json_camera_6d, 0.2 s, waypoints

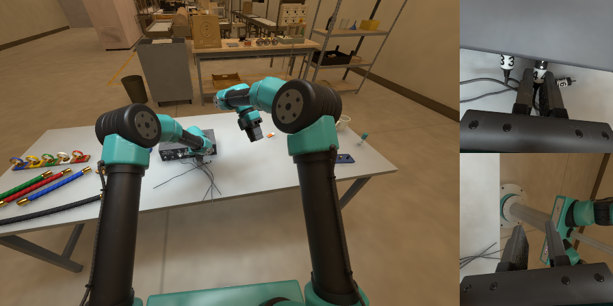R 111 -65 719, 38 92 8, 42 -10 -90, 26. L -170 24 958, -3 53 85, 98 -13 12, 12. Camera 1506, 0 -72 -69
{"right": {"position": [0.111, -0.065, 0.719], "rotation": [0.820, -0.380, 0.427, 0.424, -0.099, -0.900], "gripper": 0.026}, "left": {"position": [-0.170, 0.024, 0.958], "rotation": [-0.177, -0.837, 0.517, 0.984, -0.133, 0.121], "gripper": 0.012}}

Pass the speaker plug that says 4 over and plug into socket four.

{"right": {"position": [0.111, -0.065, 0.719], "rotation": [0.820, -0.380, 0.429, 0.424, -0.100, -0.900], "gripper": 0.026}, "left": {"position": [-0.171, 0.021, 0.961], "rotation": [-0.183, -0.838, 0.515, 0.982, -0.133, 0.134], "gripper": 0.000}}
